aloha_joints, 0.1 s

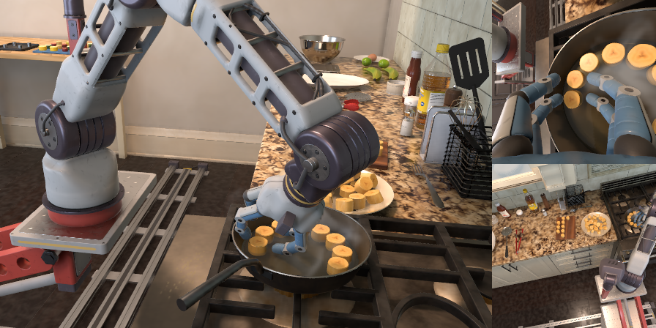R joints 35 38 88 13 90 -32, 711 -228 1003, -33 51 -79, 92 -2 -39, 39, tips 18 -27 147, 18 28 146, -18 27 146, -18 -26 146. Torso joints 397. Base. Camera 742 -868 1398, -10 91 -40, 99 12 3
[0.613, 0.658, 1.532, 0.230, 1.570, -0.558, 0.31, 0.018, -0.027, 0.147, 0.018, 0.028, 0.146, -0.018, 0.027, 0.146, -0.018, -0.026, 0.146, 0.397, 0.000, 0.000, 0.000]

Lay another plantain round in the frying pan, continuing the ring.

[0.613, 0.658, 1.532, 0.230, 1.570, -0.558, 0.31, 0.018, -0.027, 0.147, 0.018, 0.028, 0.146, -0.018, 0.027, 0.146, -0.018, -0.027, 0.146, 0.397, 0.000, 0.000, 0.000]
